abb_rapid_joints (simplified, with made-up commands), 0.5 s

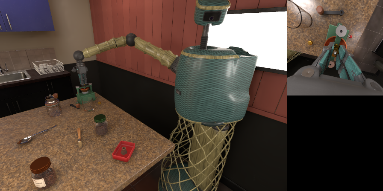R joints 126 52 38 77 117 75 -11, 827 -555 180, 0 0 -100, 39 -92 0, 17. Torso joints 806. Base. Camera 730 838 637, -29 -86 -41, -95 32 0
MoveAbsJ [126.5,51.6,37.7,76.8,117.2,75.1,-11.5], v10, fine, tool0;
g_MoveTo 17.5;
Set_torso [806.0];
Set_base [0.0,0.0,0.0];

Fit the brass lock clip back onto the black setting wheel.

MoveAbsJ [126.5,51.7,37.7,76.9,117.1,75.0,-11.5], v10, fine, tool0;
g_MoveTo 30.7;
